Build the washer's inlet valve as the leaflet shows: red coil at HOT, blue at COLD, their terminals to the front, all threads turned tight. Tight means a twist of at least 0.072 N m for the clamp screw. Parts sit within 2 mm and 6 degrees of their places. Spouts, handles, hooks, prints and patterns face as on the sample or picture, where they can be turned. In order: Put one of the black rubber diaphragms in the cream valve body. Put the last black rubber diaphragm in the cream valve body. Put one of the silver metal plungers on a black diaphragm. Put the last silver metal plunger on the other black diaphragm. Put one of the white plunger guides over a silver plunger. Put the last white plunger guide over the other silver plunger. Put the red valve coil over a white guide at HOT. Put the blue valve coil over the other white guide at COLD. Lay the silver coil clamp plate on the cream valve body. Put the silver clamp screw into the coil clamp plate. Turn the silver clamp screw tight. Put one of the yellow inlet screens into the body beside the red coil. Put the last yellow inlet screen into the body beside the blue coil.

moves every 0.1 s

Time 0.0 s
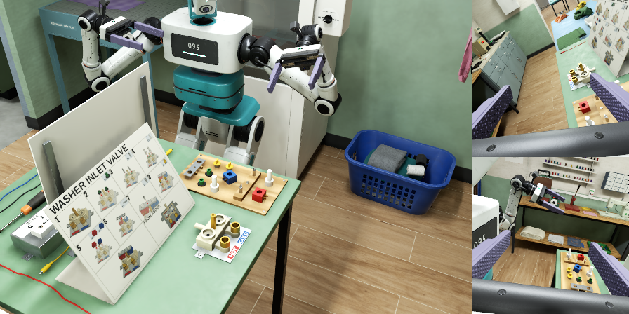C537 R423665640591512461461497408128e351728690 L537675571467529410415532541128e583726641

hold
R500498500 L500497500
R500491500e500491500 L500491500e500491500
R500483500e500483500 L500483500e499484501
R500477501e499477499 L500477500e500477500
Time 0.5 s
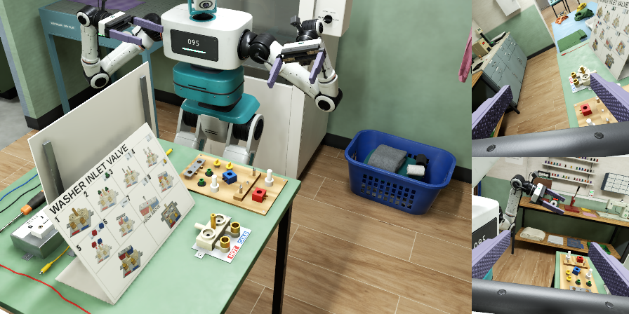C537 R423659640591512461461497408128e351723690 L537669571467529410415533541128e583721641

R500474500e498475498 L500474500e502474497
R500476500e499476499 L500476500e501476498
R500478500e500478500 L500479500e500478500
R500479500e500480500 L500480500e500480501
R500483500e501483502 L500483500e499484502
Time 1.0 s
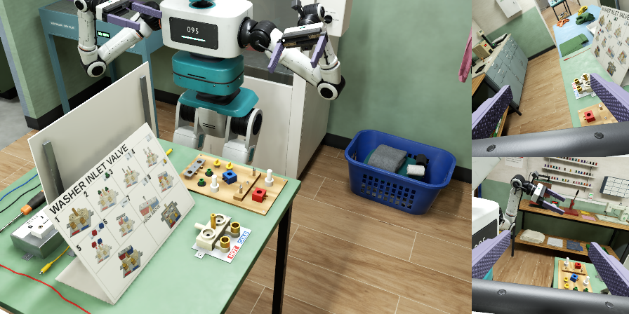C537 R423646641591512461461497408128e350710689 L537656571467529410415532541128e584708640

R500491500e503491504 L500491500e497492504
hold
hold
hold
hold
hold
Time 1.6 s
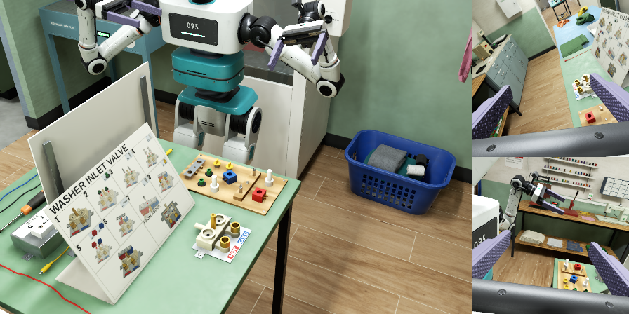C537 R423645641591512461461497408128e351708690 L537655571467529410415533541128e583706642

B499500497
B496500489
B493500477
L499499501 B489500466
B486501456
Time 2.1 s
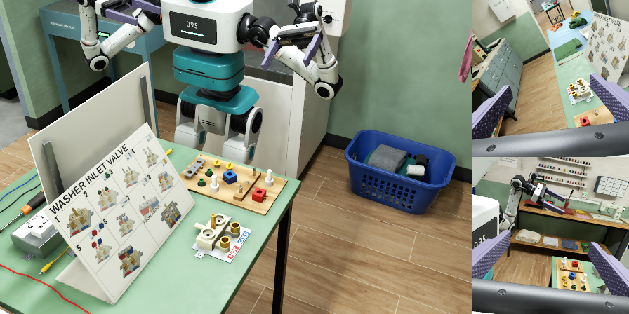C537 R420645646588512455455497411128e352708700 L529655570462529412418532547128e580706637

B483501448
R500500501 L500500500 B480501440
B478501433
B477502428
L500500500 B476502425
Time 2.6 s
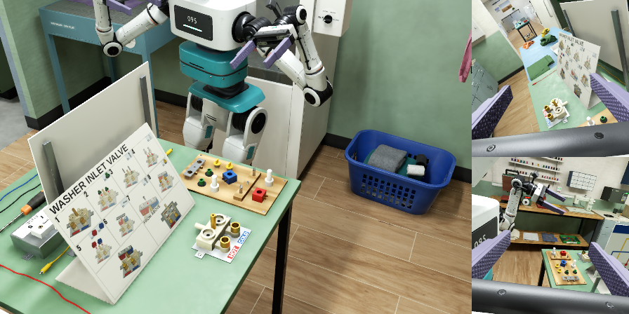C537 R414645670575512435435497424128e361708739 L502655569442529424431533565128e567706622

B475502424
B475501424
B476501425
B477502428
B479502434
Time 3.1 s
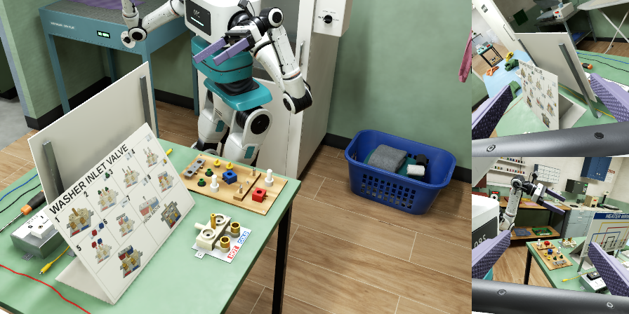C537 R415645699553512416416497446128e383708780 L469655577423529444453533582128e548706609

B481501440
B483501448
B486501457
L501500499 B489500467
B493500478
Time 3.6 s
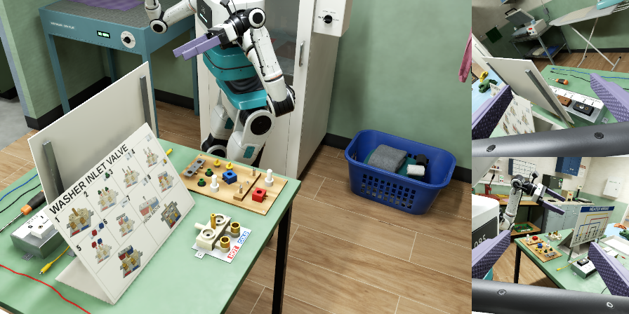C537 R420645717536512408407496463128e404708803 L451655587413529459469533589128e533706604

R499500499 L500500500 B497500489
L501500499 B500500499
B500500508
B500500516
B500500522
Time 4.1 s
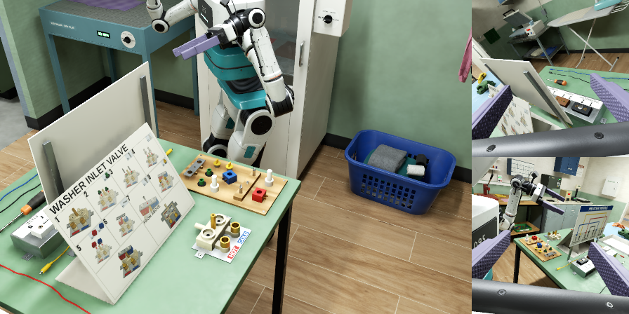C537 R420645717537512408407497462128e404708802 L453655587414529459469533589128e535706605

B500500529
R500500499 B500500536
L501500500 B500500543
B500500548
B500500554
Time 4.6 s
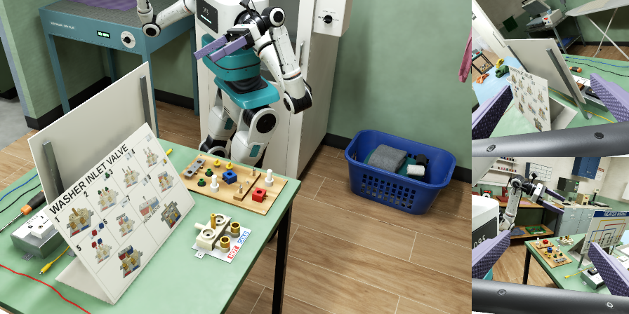C537 R423645705550512414414497449128e394708788 L474655582421529447456532584128e552706611

L501500500 B500500560
B500500565
B500500568
B500500572
B500500576
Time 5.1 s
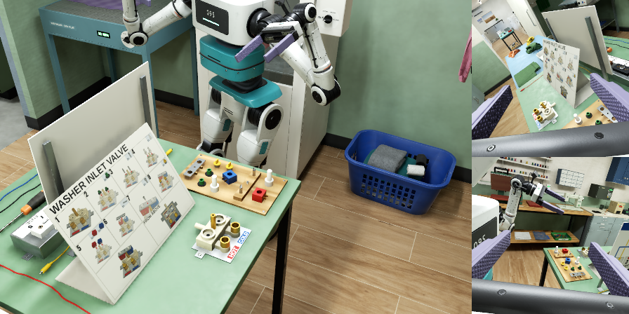C537 R431645687570512430430497429128e382708759 L511655581437529428436532570128e579706629

B500500578
B499500580
R500500500 B500500581
R501500500 L501500500 B500500582
R500500499500500500500 B500500582
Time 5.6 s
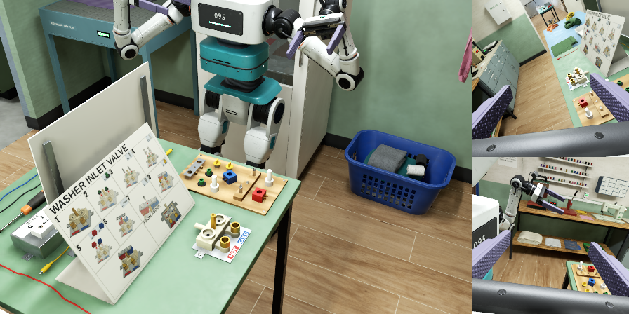C537 R446645668588512455455497411128e378708722 L556655592462529412418532547128e606706659

R500500500 B500500581
B500500579
B500500577
B500500575
B500500572
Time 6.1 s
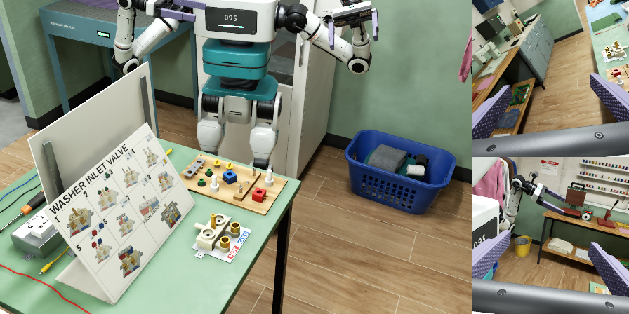C537 R467645655598512484484497401128e385708686 L594655616490529405408532520128e621706694

B500500568
B500500563
B500500558
L499500499 B500500552
B500500547
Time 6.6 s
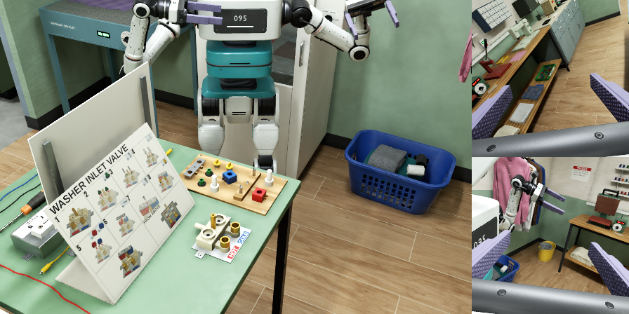C537 R485645650599512508508497400128e398708660 L617655641513529405405532497128e625706724

R499500500 B500500541
B500500534
B500500527
B500500520
L499500499 B500500513
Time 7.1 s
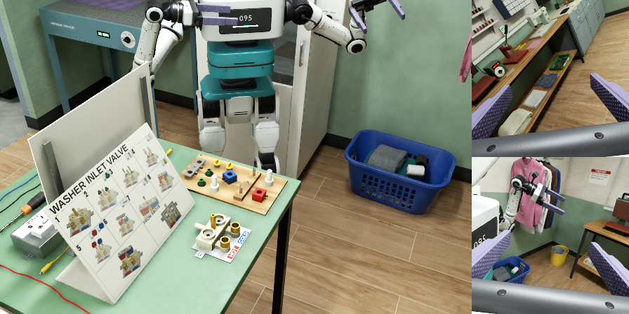C537 R494645648597512520520497402128e407708648 L627655657524529407407532486128e625706740

R499500500
B502500497
B506500487
B510500476
L500500498 B515500465
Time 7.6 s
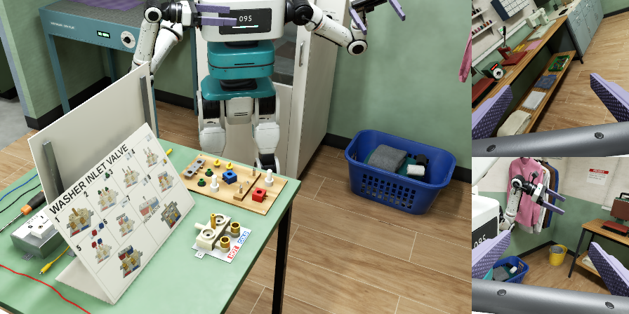C537 R492645646598512517517497402128e405708649 L625655650522529407406532488128e625706734

L499500498 B520499455
B523499446
B526498439
R499500500 B529498433
L499500499 B531498429
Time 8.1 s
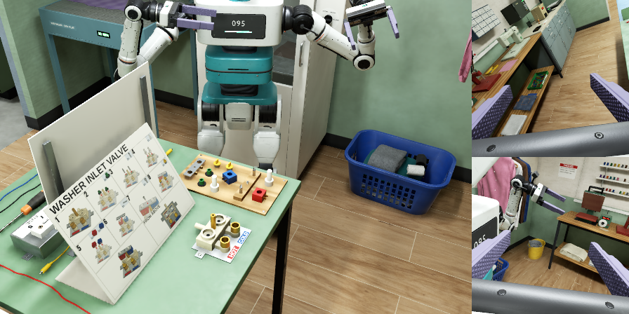C537 R476645636599512495496496400128e391708657 L607655611501529404406532509128e625706693

B532498425
B533498423
B533498423
R500500500500501500500 B532497425
R500500501 B530497429
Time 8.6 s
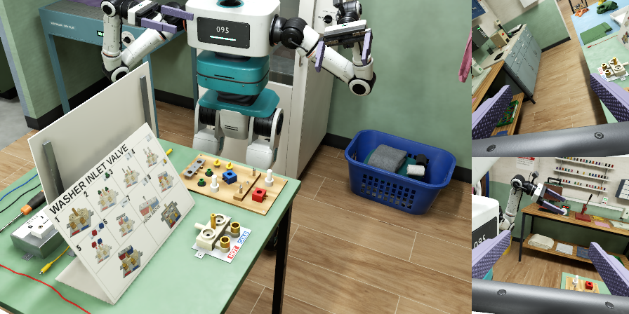C537 R451645628593512466466497406128e376708674 L569655566473529408412532536128e611705640

B528498433
B526499439
R501500500500499500500 B523499446
L501500501 B519499455
B515500465
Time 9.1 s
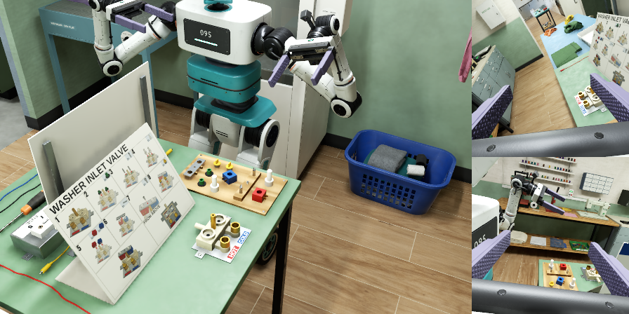C537 R431645628584512446446497416128e368708689 L532655541454530416423533554128e589706603

L502499501 B511500475
B506500486
R501500499
hold
L502500501
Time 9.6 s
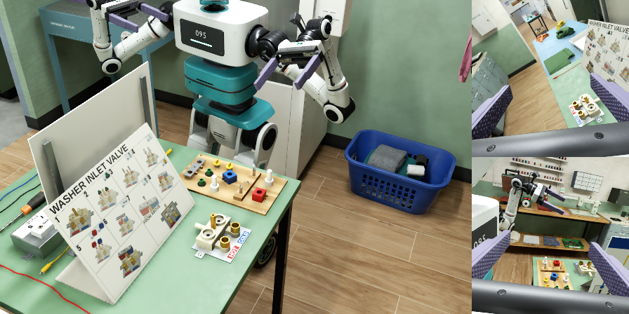C537 R427645628581512442442497418128e367708692 L524655537449529419425532558128e583706596

hold
hold
hold
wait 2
L498501500501500500500
L495503499502501501500
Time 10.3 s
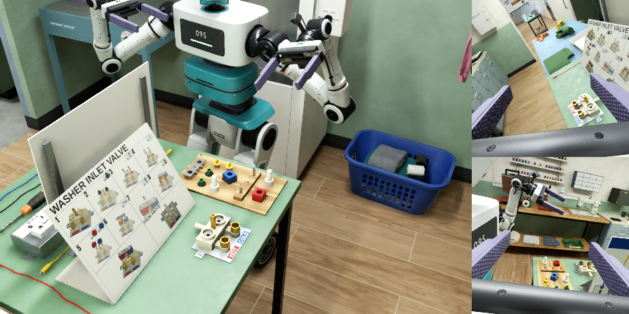C537 R427645628581512442442497418128e367708692 L523655537449530419426532559128e584706596

L492505498503502502500e496502496
L489507497504502502500e494502494
L487509497505502502500e494501493
L484510498506502503500e494501492
L481511497507503503500e493501491
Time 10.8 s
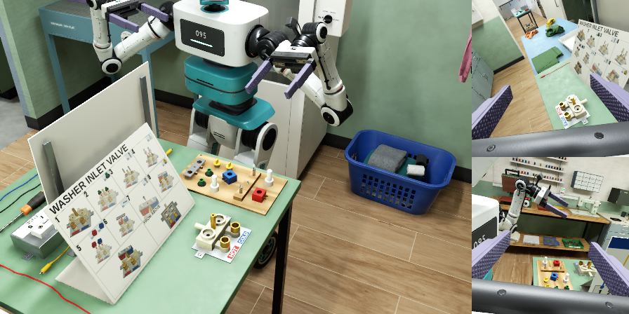C537 R427645628581512442442496418128e367708692 L516660535444535425427522564128e581706593

L478512497507503503500e492500491
L476514498508503503500e491500490
L474515499509504502500e490499488
L472516500510504502500e489498487
L470518502510504501500e489498487
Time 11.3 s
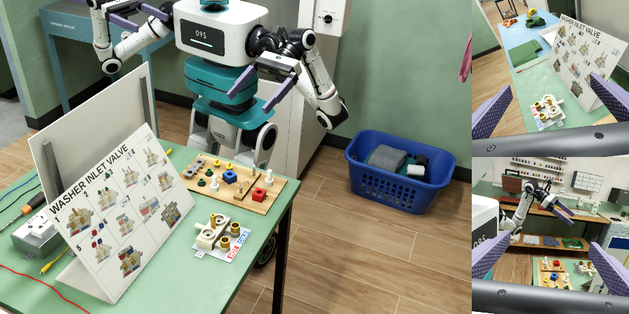C537 R427645628581512442442497418128e367708692 L502668534438545435431507572128e576706586

L469519503511504501500e488498487
L469519504511503500500e488497487
L469520505511503499500e487497486
L469521507511503499500e487496486
L469522508510502498500e487496487
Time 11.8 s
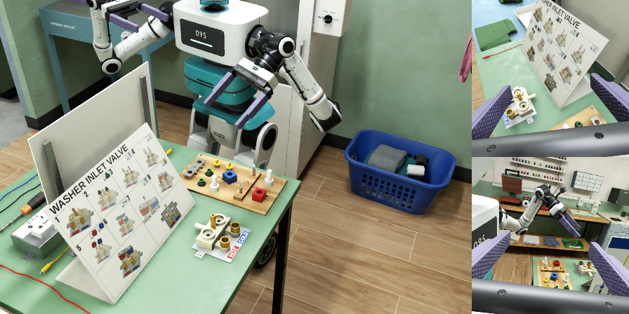C537 R427645628581512442442497418128e367708692 L484680537436558450435492575128e569704579

L471523509510501497500e487494487
L473524511510501496500e487493488
L475524511509501495500e488493488
L477525511508500494500e488492488
L481525510507499494500e489491489
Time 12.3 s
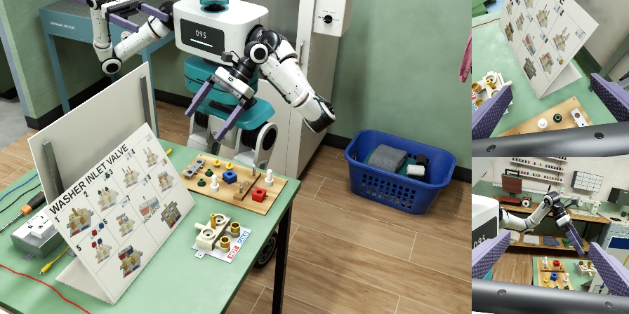C537 R427645628581512442442497418128e367708692 L470693543442571461433486573128e562699571

L484525510507498494500e490492491
L487525510506498493500e491490491
L489524508505498493500e492489491
L492523507504497493500e493490492
L495521506503497493500e493490493
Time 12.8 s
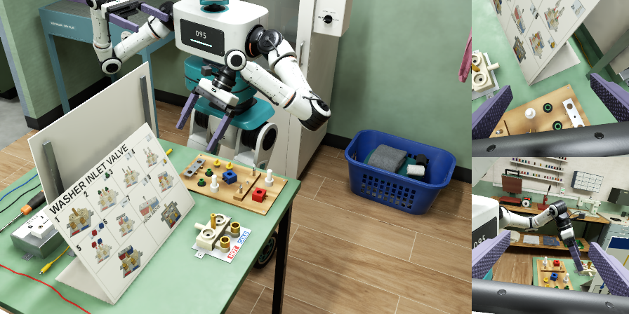C537 R427645628581512442442497418128e367708692 L464707547455582465428489568128e557694566

L497520505503497493500e494491494
L499519504503497494500e495491495
L500518503502497494500e496491495
L502516502501496494500e496492495
L503513501500497495500e497494497
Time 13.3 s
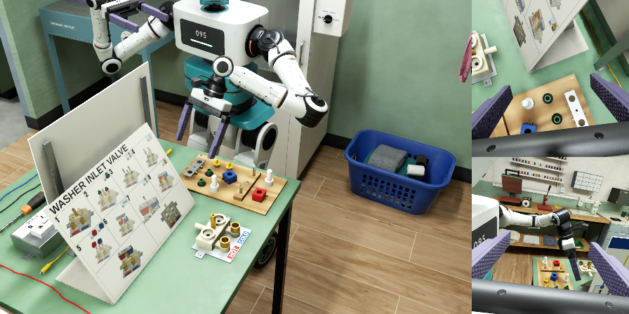C537 R427645628581512442442497418128e367708692 L464717549467588466422496563128e554689563

L503511501500497496500e498494497
L503509500500497496500e498494497
L502507499500498497500e498495498
L501505500e501496499
L502503500500499499500
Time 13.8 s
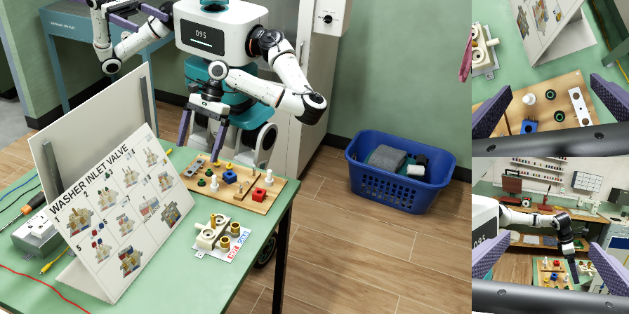C537 R427645628581512442442496418128e367708692 L465721549473590465420500560128e553686562

L501501500
hold
hold
L500502500501500500460
L501505500501500500460
L501509500500500500460
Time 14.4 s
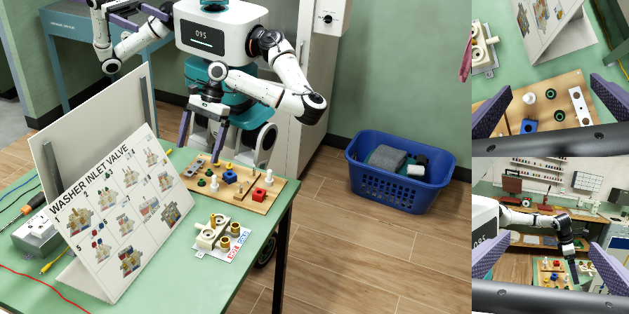C537 R427645628581512442442497418128e367708692 L465722549474590465419500559128e553687562

L501512500
L502514500
L502514500500500500460
L501515500500500500460
L501515499500499500465
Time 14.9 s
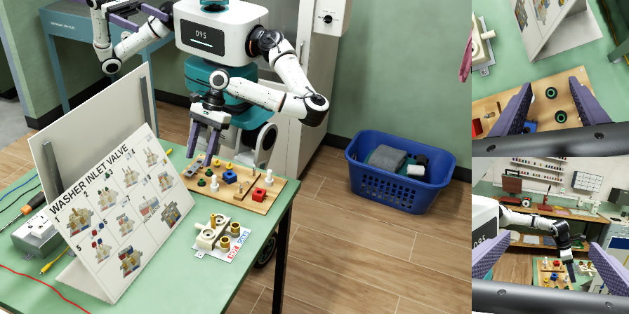C537 R427645628581512442442497418128e367708692 L466729549474590465420500559050e555689564

L502515499
L502514499
L502514500
L502514500
L501514500
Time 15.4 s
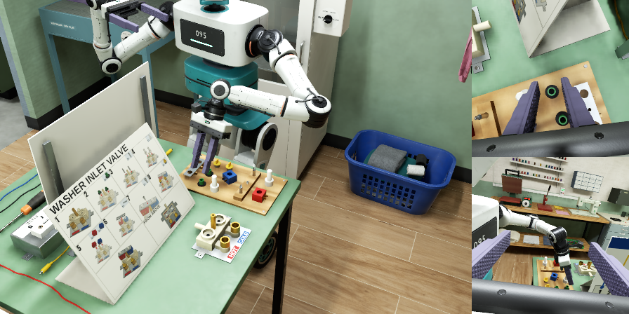C537 R427645628581512442442497418128e367708692 L467738548474590465419500559036e558691565

L501513500
L500510500
L500506500
hold
hold
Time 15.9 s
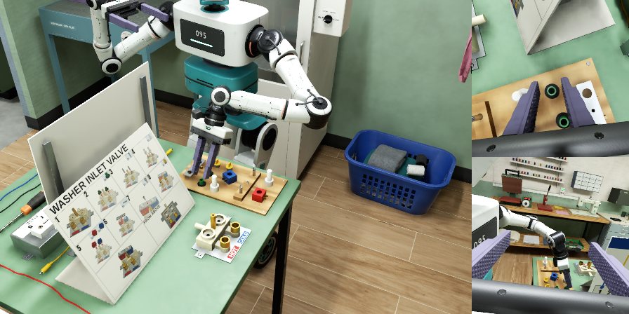C537 R427645628581512442442497418128e367708692 L467742548474590465419500559036e559693566

L500500500
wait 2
L500503499
L499507499
L499511499
L499512499
L500509500
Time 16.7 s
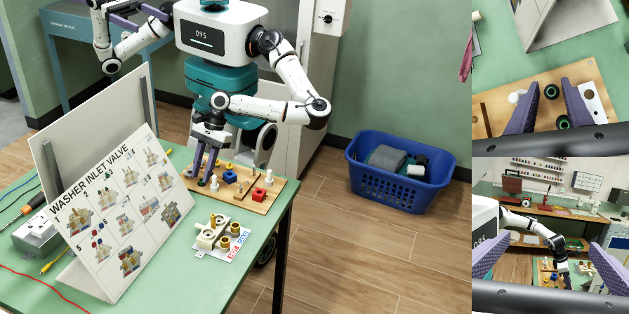C537 R427645628581512442442497418128e367708692 L467746548474590465419500559036e559694567

L500506500
hold
hold
L500500500500500500471
hold
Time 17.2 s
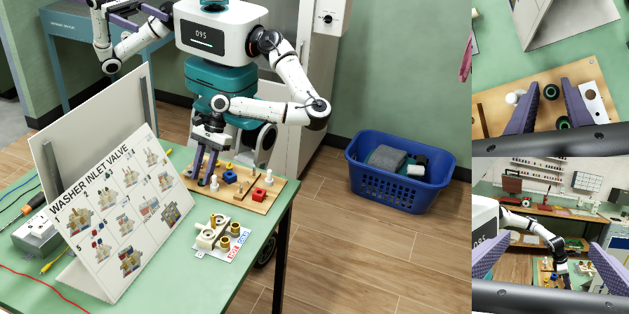C537 R427645628581512442442497418128e367708692 L467748548474590465419500559036e559695567

hold
hold
hold
hold
hold
L500501500500500500497
L500501500500500500504
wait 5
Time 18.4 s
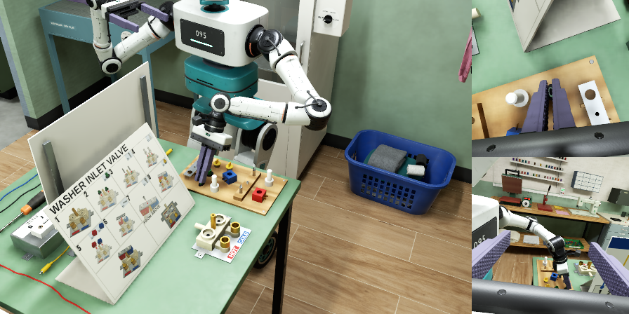C537 R427645628581512442442497418128e367708692 L467748548474590465419500559007e559695567

L500495500
L500487499
L501479492500499500500
L502475484
L504476471500499500500
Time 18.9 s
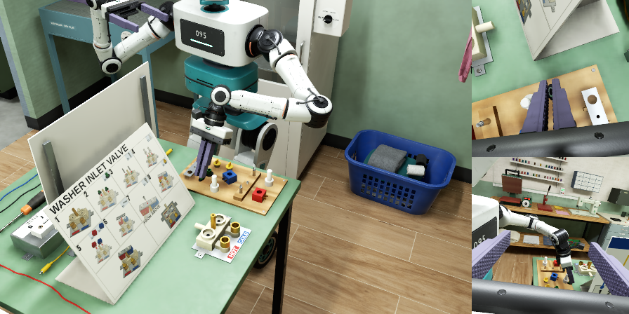C537 R427645628581512442442497418128e367708692 L468738543475590465418500558007e559692566

L505480460500498500500
L506484454500497500500
L506485452499497500500
L507484451499498500500
L507485452499498500500
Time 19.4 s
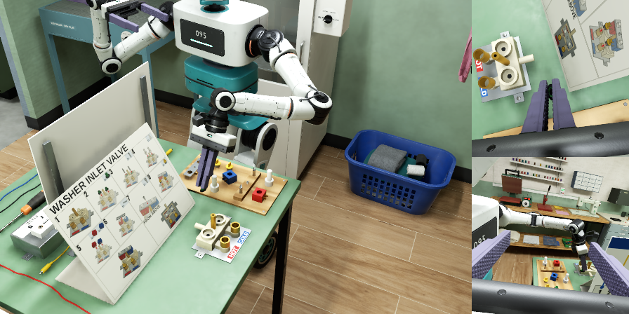C537 R427645628581512442442497418128e367708692 L471729517476590464416500554007e557687564

L506486452500497500500
L506485451499497500500
L506484451499497500500
L507486453499497500500
L506494459
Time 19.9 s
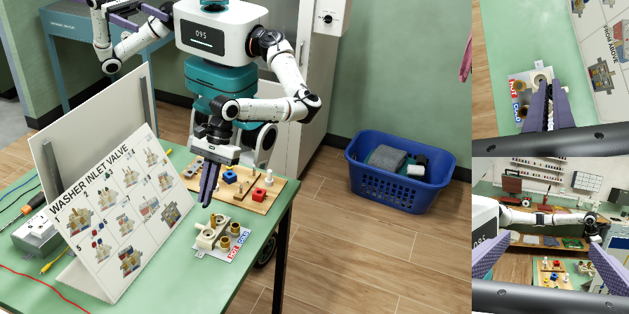C537 R427645628581512442442497418128e367708692 L475722491478590463413499550007e548683559

L504503467499498500500
L502517479
L501529490
L501531497
L501525500
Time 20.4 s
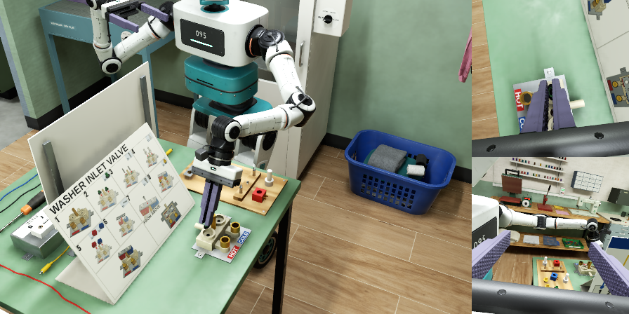C537 R427645628581512442442497418128e367708692 L476733483479590462413500549007e544686559

L500516501
L499509501
L500506500
L500503500
L500501500
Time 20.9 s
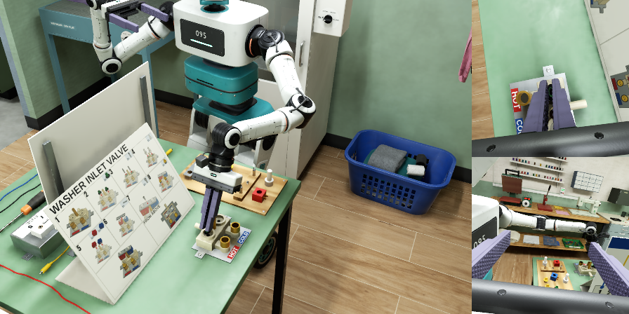C537 R427645628581512442442497418128e367708692 L476737483479590462413500549007e544688560

hold
hold
L500502500
L501504501
L501506501
L500506500
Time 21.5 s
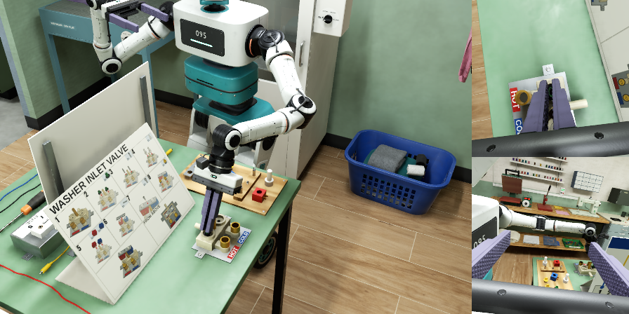C537 R427645628581512442442497418128e367708692 L476739483478590462413500549007e544688560

L500507500
L500509500
L500510500
L500509500
hold
hold
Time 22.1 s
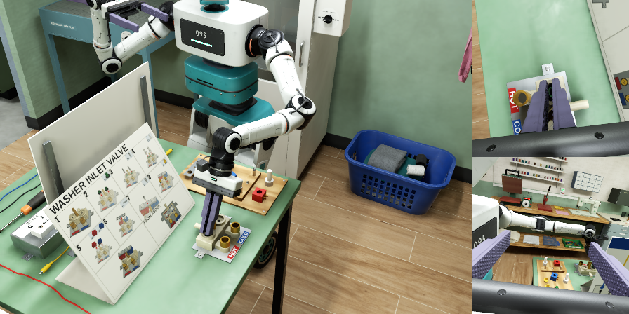C537 R427645628581512442442496418128e367708692 L476741483478590462413500549007e544689560

hold
L500503500
L500500500500500499516
hold
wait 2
L500499500
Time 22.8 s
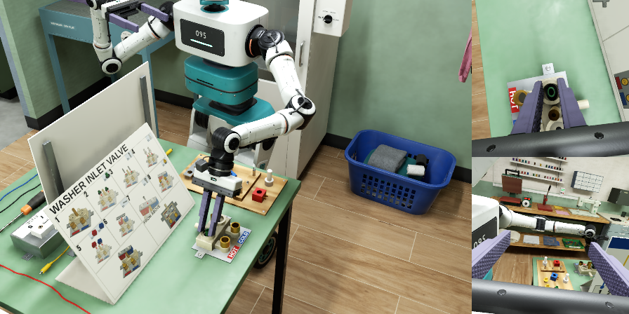C537 R427645628581512442442497418128e367708692 L476741483479590462413500549023e544689560

L500495500
L500492500
L500491500
L500492500
L500495500
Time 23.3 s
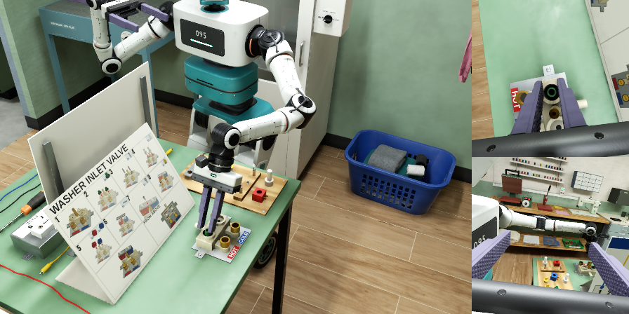C537 R427645628581512442442497418128e367708692 L476737483479590462413500549023e544688560

hold
hold
L500494500500500500513
L500487501
L500480504500499500500
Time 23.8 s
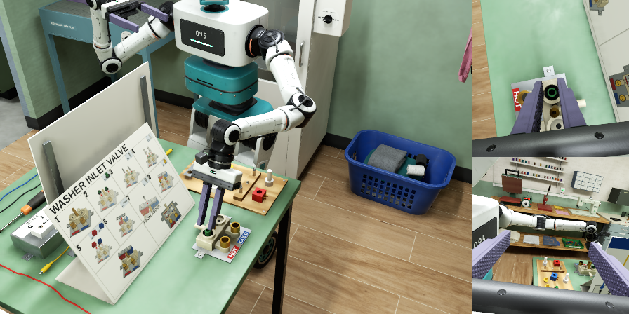C537 R427645628581512442442497418128e367708692 L476734483479590462413500549023e544687559

L500477511501498500500
L499483524500497500500
L499493536500495500500
L499501543501494500500
L499505547501494500500
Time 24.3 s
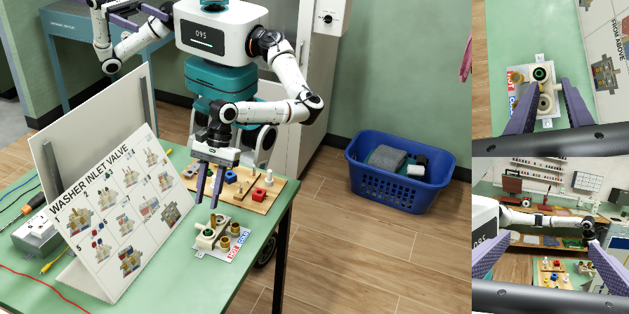C537 R427645628581512442442497418128e367708692 L476727498482590460409500542036e551686561

L498506550500494500500
L498506550501493500500
L499506550501493500500
L499507550501493500500
L499507550501493500500
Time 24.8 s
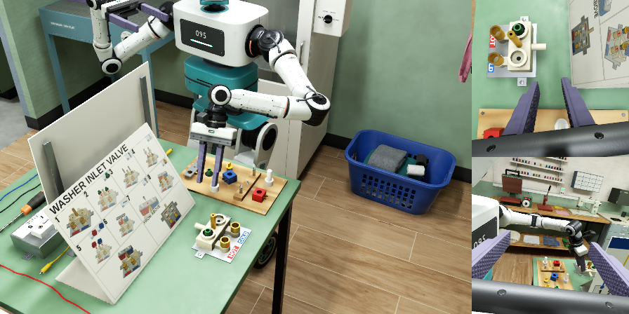C537 R427645628581512442442497418128e367708692 L475730525487590458405500530036e556688564

L498506551501493500500e493505499
L498506550501494499500
L498506549501494499500e484506496
L498509546501494500500e484498494
L498511541501494500500e483492492
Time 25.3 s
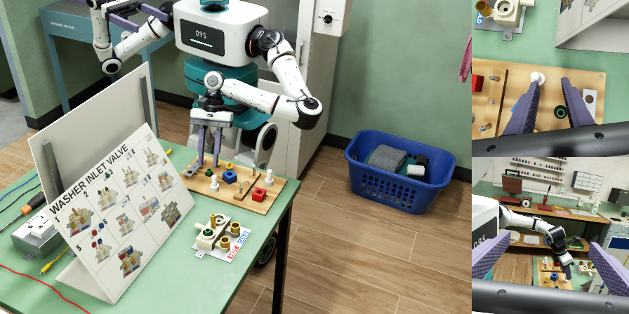C537 R427645628581512442442497418128e367708692 L474734552492590457402500518036e550690562

L499516529501496500500e488495495
L499520516501498500500e493503500
L500516507
L500510502
L500505499
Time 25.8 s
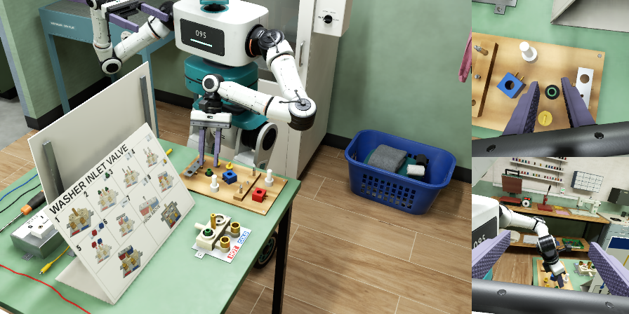C537 R427645628581512442442497418128e367708692 L474742561494590457401500514036e547691561

hold
L500500500
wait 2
L500503500
L500507500499500499500
L500511500
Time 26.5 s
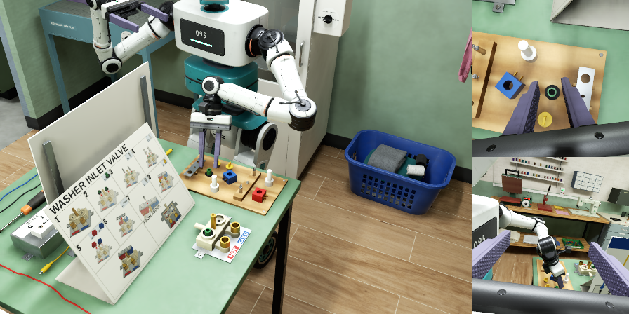C537 R427645628581512442442497418128e367708692 L474743561494590457401500514036e546692562

L500512501
L500510501
L500506500
hold
hold
